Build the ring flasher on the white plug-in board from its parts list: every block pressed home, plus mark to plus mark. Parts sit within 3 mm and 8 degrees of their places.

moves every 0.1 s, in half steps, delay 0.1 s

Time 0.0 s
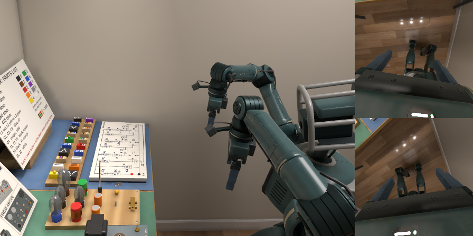C528 R548626479499600500520501598110e604585528 L555625403499600500521500598110e577587333

hold
R500498500 L500498500
R500490500e500490500 L500490500e500490500
R500480500e500480500 L500480500e500480500
R500470500e500470500 L500472500e500470500
R500464500e500464500 L500464500e500464500
R500454500e500458500 L500454500e500458500
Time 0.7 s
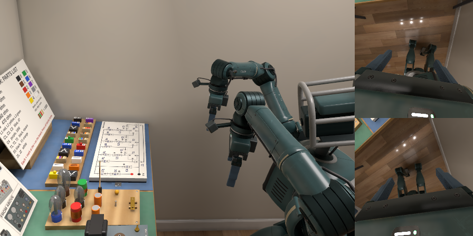C528 R548622479499600500520501598110e604582528 L555621403499600500520500598110e577583333

R500448500e501454497 L500446500e501454502
R500448500e501454497 L500448500e501454502
R500456500e500458500 L500456500e500458500
R500458500e500458500 L500460500e500458500
R500458500e500458500 L500458500e500458500
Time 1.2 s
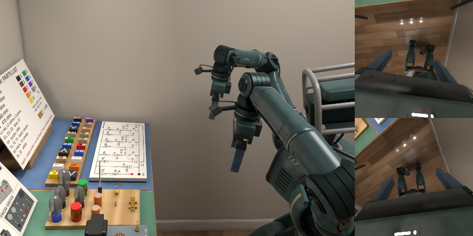C528 R548610479499600499520501598110e605570527 L555608403499600500520500598110e577572334

R500460500e500458500 L500460500e500458500
R500460500e500460500 L500460500e500460500
R500460500e500460500 L500460500e500460500
R500460500e500460500 L500460500e500460500
R502460499e500460500 L500460500e500460500
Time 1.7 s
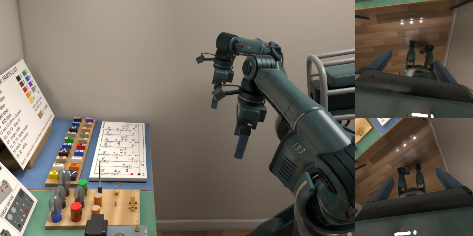C528 R548598479499600499520501598110e605558527 L555596403499600500520500598110e577559334

R500460500e500460500 L500460500e500460500
R500462500e500460500 L500462500e500460500
R500462500e498460501 L500462500e499460498
R500458500e500458500 L500458500e499458498
R500456500e500458500 L500456500e500458500
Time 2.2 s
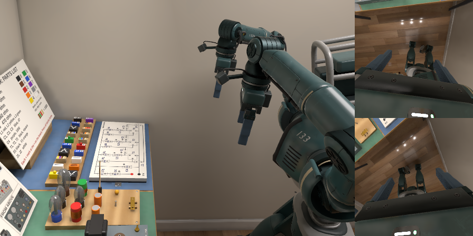C528 R548588479499600500520501598110e604549527 L555587403499600500520500598110e577551334

R500460500e500458500 L500460500e500458500
R500462500e500458500 L500460500e500458500
R500458500e500458500 L500458500e500458500
R500456500e500458500 L500458500e500458500
R500458500e500458500 L500460500e500458500
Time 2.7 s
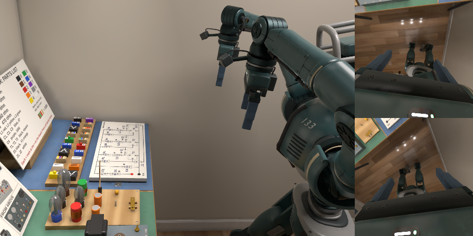C528 R548578479499600500520501598110e605538527 L555576403499600500520500598110e577540334

R500460500e500458500 L500458500e500458500
R500458500e500458500 L500458500e500458500
R500460500e500458500 L500458500e500458500
R500464500e499460503 L500464500e499460498
R500472500e500462504 L500474500e498462497
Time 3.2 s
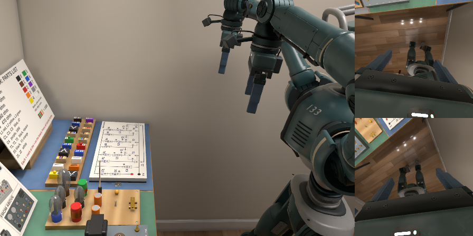C528 R548567479499600500520501598110e605527527 L555565403499600500520500598110e577529334

R500482500e499476503 L500484500e499476498
hold
hold
hold
hold
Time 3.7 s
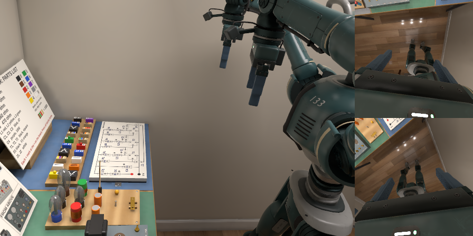C528 R548563479499600499520501598110e604522528 L555561403499600500520500598110e577524333

hold
B502500501
B510501505
B521502511
B533502517
B543503523
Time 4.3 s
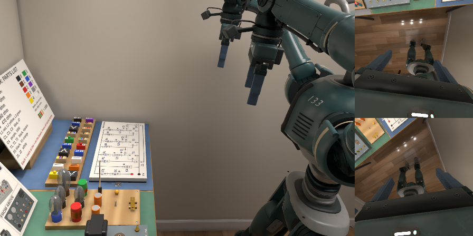C528 R545562478499600500518501598110e599522528 L552561402499600500519500598110e574523333

B552504527
B559505531
B564506534
B567507536
B568507536
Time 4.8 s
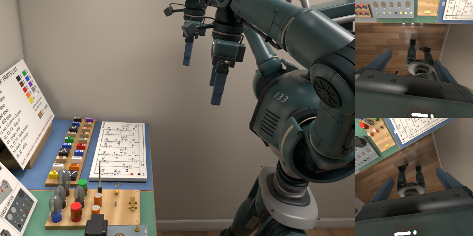C528 R512563471499600499508501600110e562522526 L527561396499600500509500600110e557523329

B569506537
B566506535
B563506533
B557505530
B549504527
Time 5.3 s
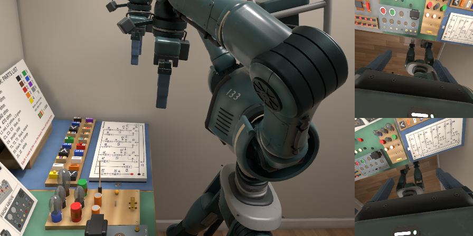C528 R472563457499600499495501600110e514522517 L496561385499600500496500600110e535523322

B541503522
B531502517
B520502510
B509501505
hold
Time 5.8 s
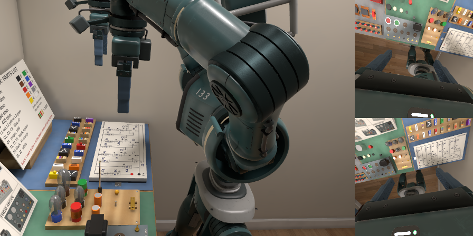C528 R449563446500600499488501599110e488522510 L480561376500600500489500599110e523523317

hold
hold
hold
hold
hold
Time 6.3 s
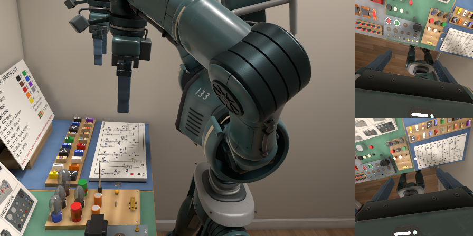C528 R450563446499600499488501599110e488522510 L480561376499600500489500599110e523523317

hold
R488512493485514495460
R474526486469528489460
R461538480458540482460
R454540477453550478460
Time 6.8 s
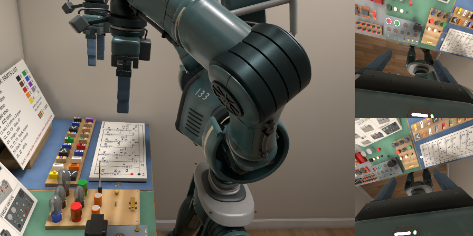C528 R447566444503599485501515599092e486525513 L480561376499600500489500599110e523523317

R448544471447560470460e480554544
R443546470444566465460e484558546
R439548472443570460460e486562545
R434548476443574456467e489568545
R431546478443578451500e491570541
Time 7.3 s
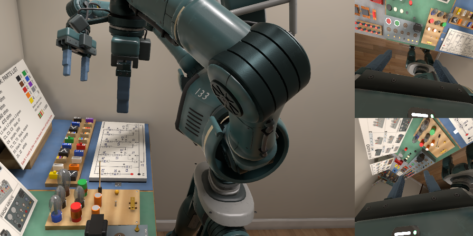C528 R432578437508577437561547564047e481539523 L480561376499600500489500599110e523523317

R429546479444578446500e492570536
R428548484445580440500e495562529
R425550491447580439500
R427550497450578437500
R427552502449578433500
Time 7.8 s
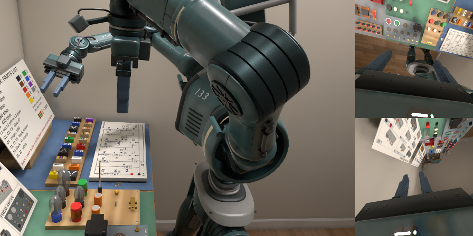C528 R413590434481539410598515486028e479556532 L480561376499600500489500599110e523523317

R430552509451578432500
R433558514453578430500
R438558518453576430500
R445562521456576431500
R451564527455576429500
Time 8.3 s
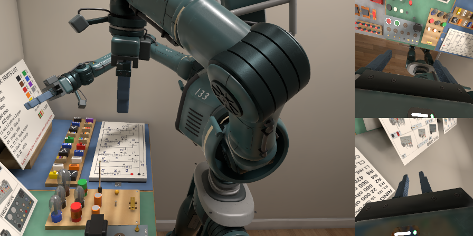C528 R395605437441527424555444438028e476570533 L480561376499600500489500599110e523523317

R456564531456576431500
R463566535456578431500
R472566537454580432500
R482566538454582437500
R488566541454586437500
